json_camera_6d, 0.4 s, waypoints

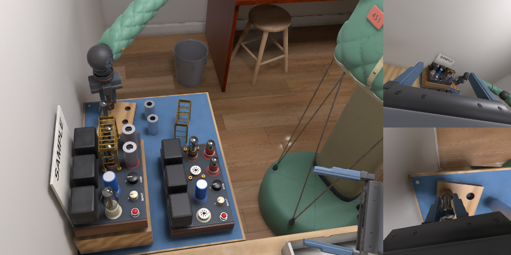R -310 -101 1348, -5 62 78, 95 -21 23, 29. L 207 132 601, -96 -16 22, 21 -95 25, 110. Base. Camera 1061, 4 -62 -78
{"right": {"position": [-0.310, -0.101, 1.348], "rotation": [-0.309, -0.755, 0.578, 0.950, -0.215, 0.227], "gripper": 0.029}, "left": {"position": [0.207, 0.132, 0.601], "rotation": [-0.170, -0.285, -0.943, 0.214, -0.945, 0.247], "gripper": 0.110}, "base": [0.000, 0.000, 0.000]}

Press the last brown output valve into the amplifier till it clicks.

{"right": {"position": [-0.294, -0.146, 1.273], "rotation": [-0.361, -0.739, 0.568, 0.932, -0.258, 0.256], "gripper": 0.018}, "left": {"position": [0.207, 0.131, 0.601], "rotation": [-0.171, -0.286, -0.943, 0.213, -0.945, 0.248], "gripper": 0.110}, "base": [0.000, 0.000, 0.000]}
